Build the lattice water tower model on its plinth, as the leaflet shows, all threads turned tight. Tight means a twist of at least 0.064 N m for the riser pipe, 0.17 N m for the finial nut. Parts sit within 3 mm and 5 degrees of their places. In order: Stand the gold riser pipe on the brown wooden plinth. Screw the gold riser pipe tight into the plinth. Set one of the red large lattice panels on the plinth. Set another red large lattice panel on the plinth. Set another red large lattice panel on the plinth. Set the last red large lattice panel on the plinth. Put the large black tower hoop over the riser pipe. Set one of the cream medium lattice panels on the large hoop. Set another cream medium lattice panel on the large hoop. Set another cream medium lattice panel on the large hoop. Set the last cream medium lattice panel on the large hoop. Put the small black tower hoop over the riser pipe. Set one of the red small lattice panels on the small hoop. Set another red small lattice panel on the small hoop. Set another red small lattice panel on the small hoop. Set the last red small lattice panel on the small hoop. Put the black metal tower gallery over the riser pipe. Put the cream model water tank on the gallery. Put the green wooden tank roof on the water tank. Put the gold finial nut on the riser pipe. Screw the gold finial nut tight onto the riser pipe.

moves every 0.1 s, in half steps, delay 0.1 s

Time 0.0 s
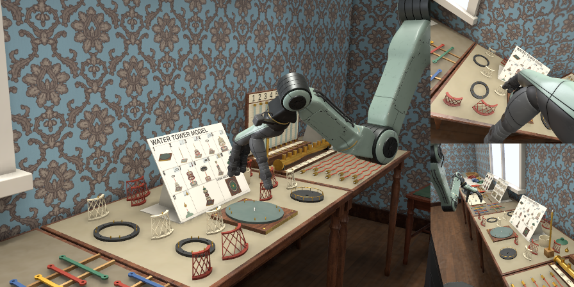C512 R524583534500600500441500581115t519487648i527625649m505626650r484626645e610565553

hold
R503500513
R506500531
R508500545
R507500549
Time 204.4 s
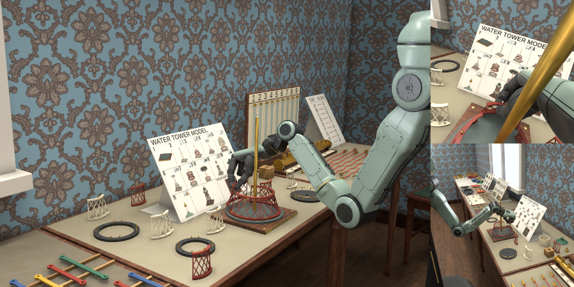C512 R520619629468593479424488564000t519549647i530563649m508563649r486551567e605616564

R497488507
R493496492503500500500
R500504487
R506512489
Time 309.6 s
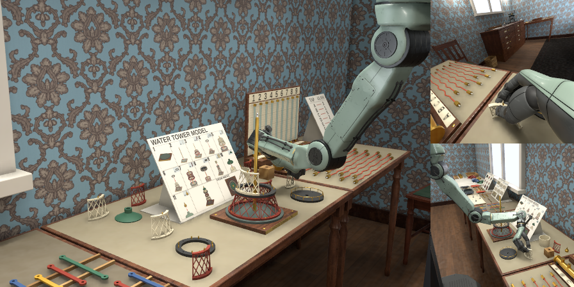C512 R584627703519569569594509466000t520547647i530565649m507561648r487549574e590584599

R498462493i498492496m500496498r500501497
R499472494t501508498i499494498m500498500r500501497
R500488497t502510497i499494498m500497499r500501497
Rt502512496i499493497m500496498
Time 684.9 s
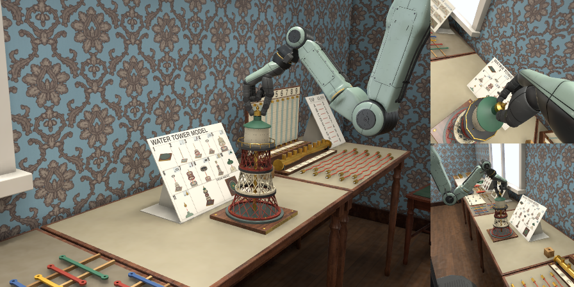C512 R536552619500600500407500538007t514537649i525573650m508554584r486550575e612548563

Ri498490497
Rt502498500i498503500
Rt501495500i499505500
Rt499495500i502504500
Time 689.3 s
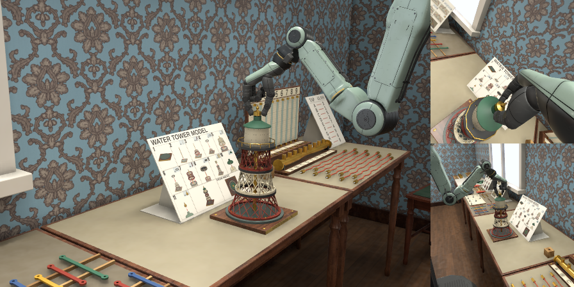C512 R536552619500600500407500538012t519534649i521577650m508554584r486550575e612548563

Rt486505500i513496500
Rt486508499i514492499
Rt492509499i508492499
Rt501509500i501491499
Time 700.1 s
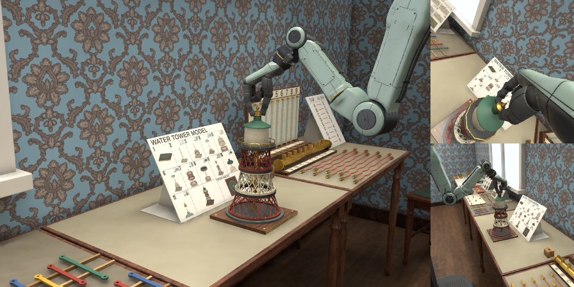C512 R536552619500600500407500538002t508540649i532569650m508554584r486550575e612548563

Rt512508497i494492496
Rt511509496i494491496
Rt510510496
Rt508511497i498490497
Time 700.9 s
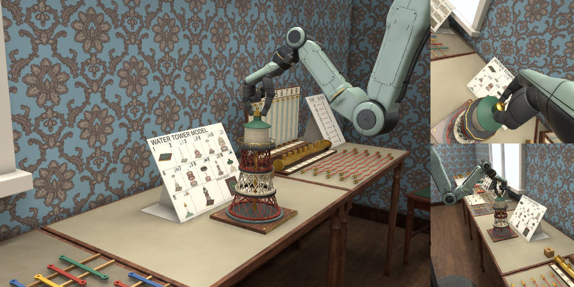C512 R536552619500600500407500538013t519534648i521577650m508554584r486550575e612548563

Rt488502500i512498500
Rt485507500i514493500
Rt489509500i511491500
Rt496509500i503491499
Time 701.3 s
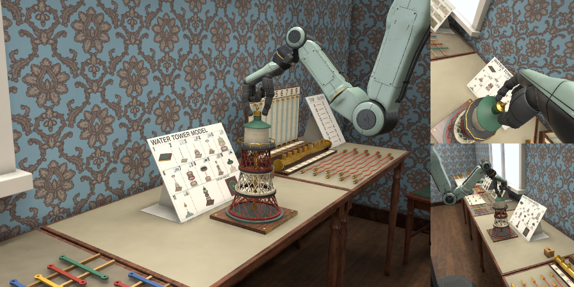C512 R536552619500600500407500538009t505536649i535574651m508554584r486550575e612548563

Rt505510500i497490498
Rt509511499i493489497
Rt510506500i494492498
hold
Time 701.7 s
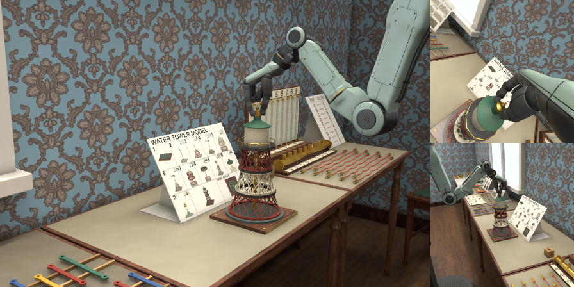C512 R536552619500600500407500538000t505543649i536567650m508554584r486550575e612548563

Rt510506499i495493497
Rt511506498i495493496
Rt512507497i494493496
Rt512507497i494492496
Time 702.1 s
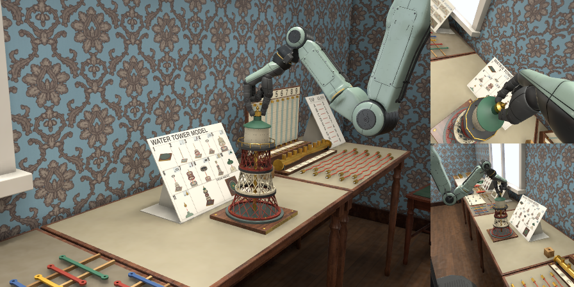C512 R536553619500600500407500538003t509540649i531570650m508554584r486550575e612548563

Rt512509497i494492496
Rt511510497i495491497
Rt509511497i496490497
Rt504499500i497501500
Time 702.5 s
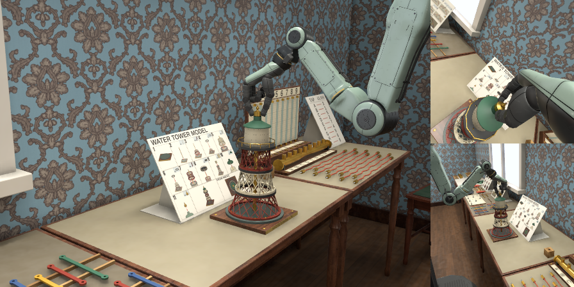C512 R536553619500600500407500538008t517537649i523574650m508554584r486550575e612548563

Rt501496500i498503500
R500500500t500495500i500504500
Rt496497500i503503500
Rt490500500i509500500
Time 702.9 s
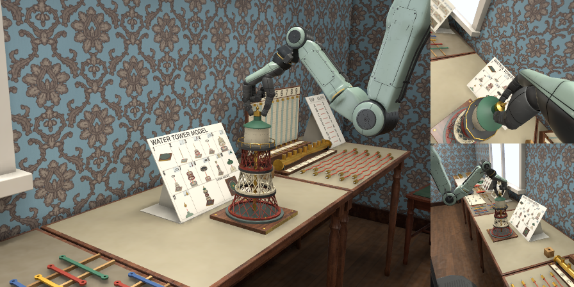C512 R536553619500600500407500538014t519533649i521577650m508554584r486550575e612548563

Rt486505500i514495500
Rt486508500i513492500
Rt493509499i507492499
Rt502510499i499491498
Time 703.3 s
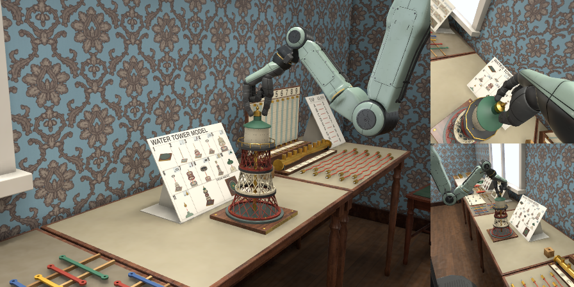C512 R536553619500600500407500538006t503538649i537572651m508554584r486550575e612548563

Rt508511499i494489497
Rt509510499i494489497
Rt509506500i495492498
Rt510506499i495493497
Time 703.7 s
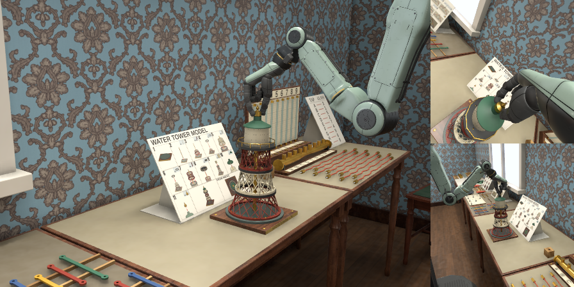C512 R536553619500600500407500538000t505543648i535567650m508554584r486550575e612548563

Rt511506499i495493497
Rt511506498i494493497
Rt512507497i494493496
Rt512508497i494492496
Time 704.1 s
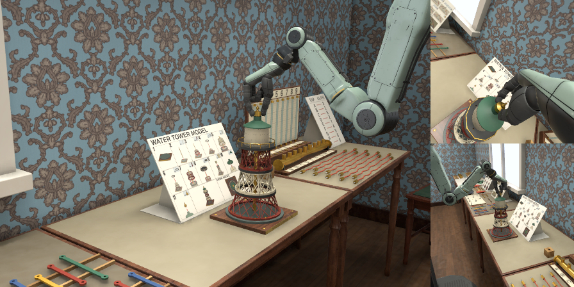C512 R536553619500600500407500538004t510539649i530570651m508554584r486550575e612548563

Rt512510497i495491496
Ri496490497
Rt508511497
Rt502498500i498502500
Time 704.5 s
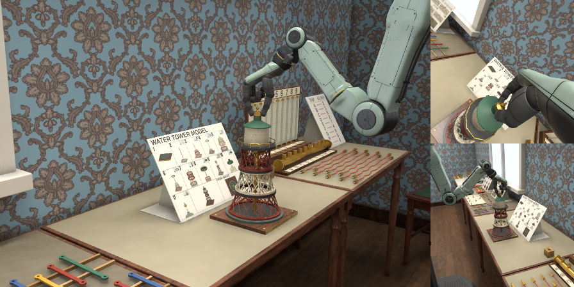C512 R536553619500600500407500538008t518537649i522574650m508554584r486550575e612548563

Rt500495500i499505500
Rt498495500i501504500
Rt493498500i507501500
Rt487503500i512497500
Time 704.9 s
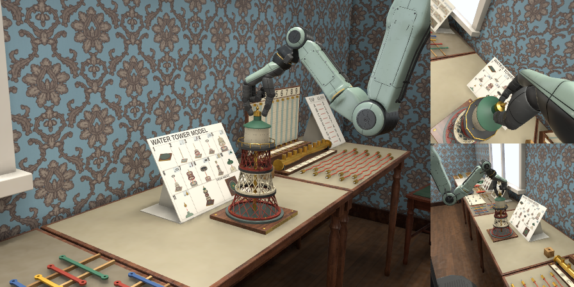C512 R536553619500600500407500538015t518532649i522578650m508554584r486550575e612548563

Rt485508500i514493500
Rt490509499i510492499
Rt498510499i502491499
Rt506511499i495490498
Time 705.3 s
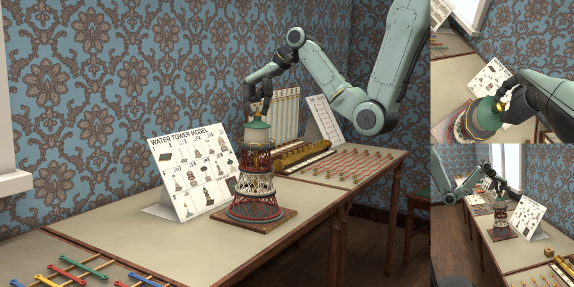C512 R536553619500600500407500538003t503540648i538570650m508554584r486550575e612548563

Rt509511499i493489497
Rt510506500i495492498
Ri496493497
Rt510505499i495493497
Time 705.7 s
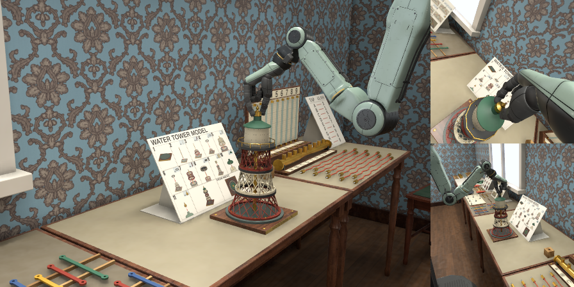C512 R536552619500600500407500538000t506543649i534568651m508554584r486550575e612548563

Rt511506498i494493496
Rt512506498i494493497
Rt513507497i494492496
Rt512509497i494491496
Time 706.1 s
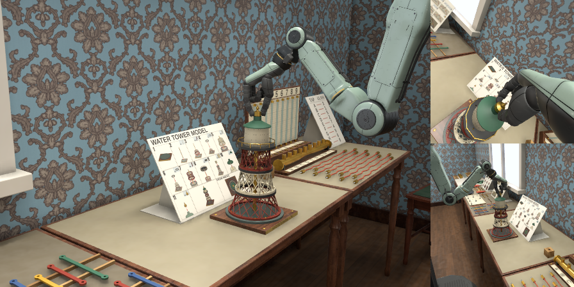C512 R536553619500600500407500538005t510539649i529571650m508554584r486550575e612548563

Rt511510497i495491497
Rt509511497i497490497
Rt503499500i498501500
Rt501496500i499504500
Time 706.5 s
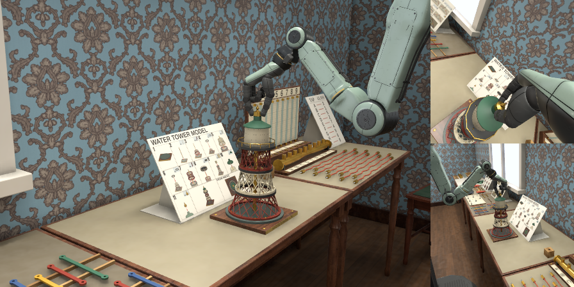C512 R536553619500600500407500538008t519537649i522574650m508554584r486550575e612548563

Rt499495500i500504500
Rt495497500i504502500
Rt489501500i511499500
Rt485506500i514494500
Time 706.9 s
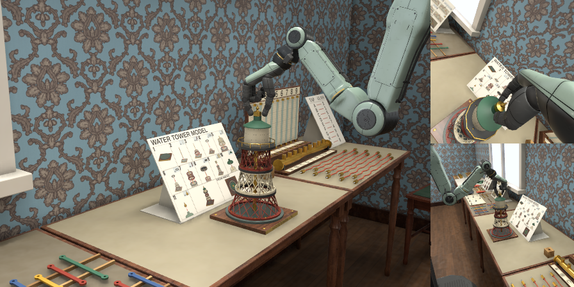C512 R536553619500600500407500538015t516532649i524578650m508554584r486550575e612548563

Rt487509500i512492500
Rt495509499i505492499
Rt504510499i498491498
Rt509511499i494489497
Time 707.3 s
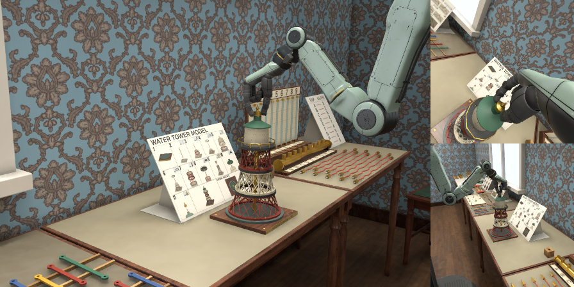C512 R536553619500600500407500538001t503541648i537569650m508554584r486550575e612548563

Rt510507500
Rt509506500i495492498
Rt510506499i495493497
Rt510506498i494493496
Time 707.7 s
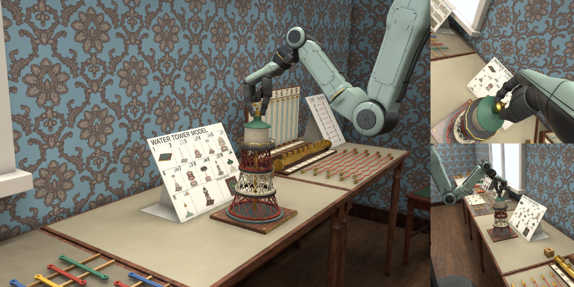C512 R536552619500600500407500538000t507542649i534568651m508554584r486550575e612548563

Rt511507497i494493496
Rt511507497i493493496
Rt512508497i494492497
Rt511510497i494491497
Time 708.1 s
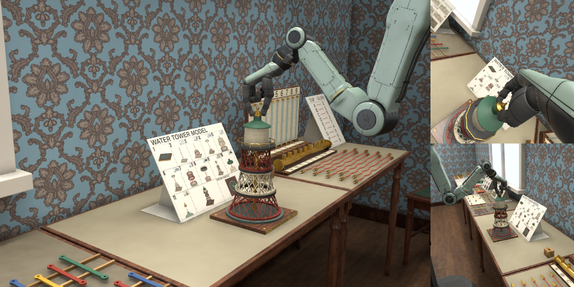C512 R536553619500600500407500538006t512538648i527572650m508554584r486550575e612548563

Rt510511497
Rt504499500i497501500
Rt502497500i499503500
Rt501495500i500505500
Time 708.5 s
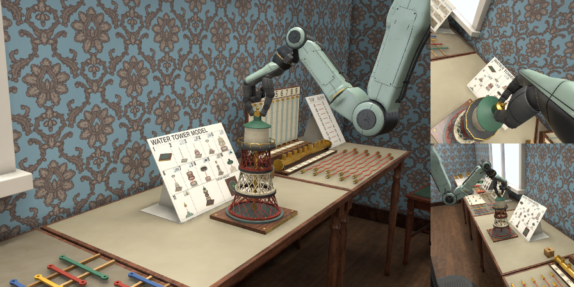C512 R536553619500600500407500538010t519535649i521575650m508554584r486550575e612548563

Rt497497500i502503500
Rt491500500i508500500
Rt486505500i513496500
Rt486508500i514492500
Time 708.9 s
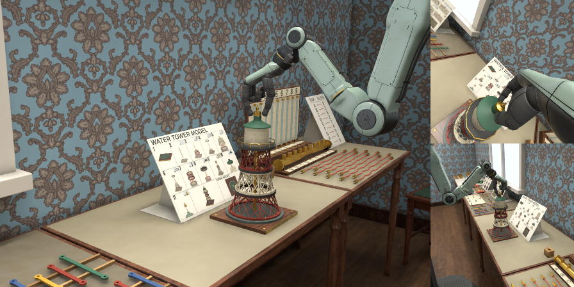C512 R536553619500600500407500538015t516532649i524578650m508554584r486550575e612548563

Rt491508499i508492499
Rt500509499i500491498
Rt507511499i495489497
Rt510511499i494489497
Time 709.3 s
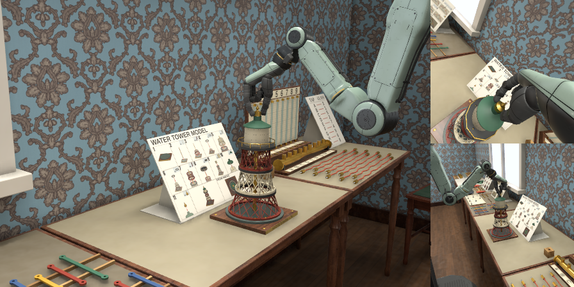C512 R536553619500600500407500538000t504543648i536568649m508554584r486550575e612548563

Rt509506500i495492498
Rt510506500i495493498
Rt510506499i494493497
R500502500t511506498i494493496
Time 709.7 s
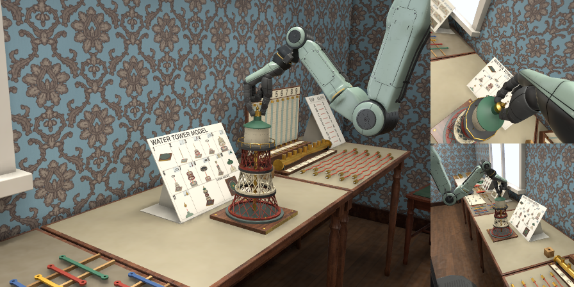C512 R536552619500600500407500538000t507542649i534568651m508554584r486550575e612548563

Rt512507497i494493496
Rt513508497i494492496
Rt512509497i494491497
Rt511510497i495491497
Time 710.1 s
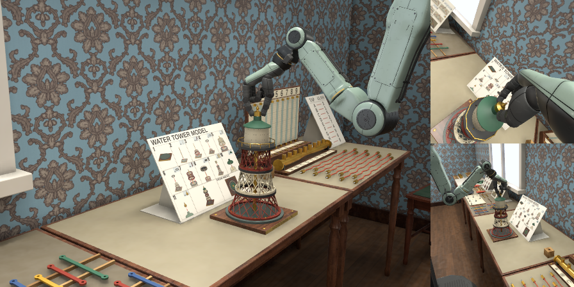C512 R536553619500600500407500538007t513537648i526572650m508554584r486550575e612548563

hold
Rt503498500i498502500
Rt501495500i500505500
Rt499495500
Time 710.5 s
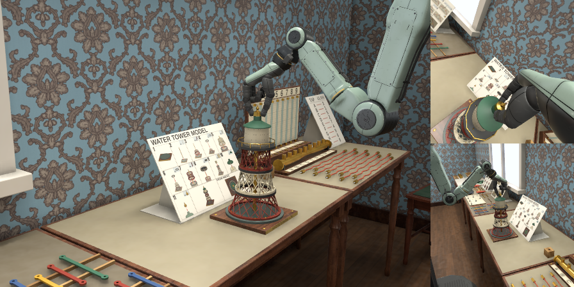C512 R536553619500600500407500538009t520536649i521574650m508554584r486550575e612548563

Rt494498500i506502500
Rt488503500i512498500
Rt484507500i514493500
Rt488509500i510492500
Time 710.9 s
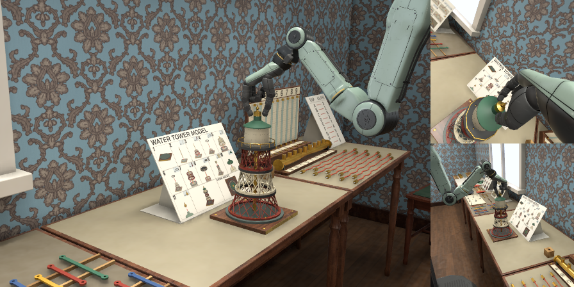C512 R536553619500600500407500538013t511533649i531577650m508554584r486550575e612548563

Rt496509499i503491499
Rt505511499i497490498
Rt510511499i494489497
Rt510506500
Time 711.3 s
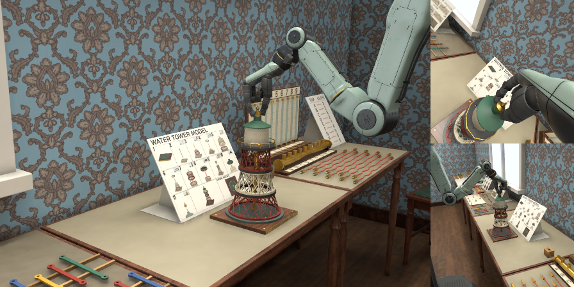C512 R536553619500600500407500538000t504543648i536567650m508554584r486550575e612548563

Rt510506499i495493497
Rt510505499i495493497
Rt511506499i494493497
Rt512507498i494493497
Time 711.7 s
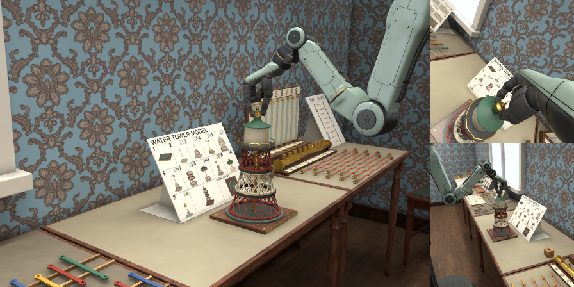C512 R536553619500600500407500538001t507542649i533569650m508554584r486550575e612548563

Rt512507497i494492496
Rt512509497i494492496
Rt511510497i495491496
Ri496490497
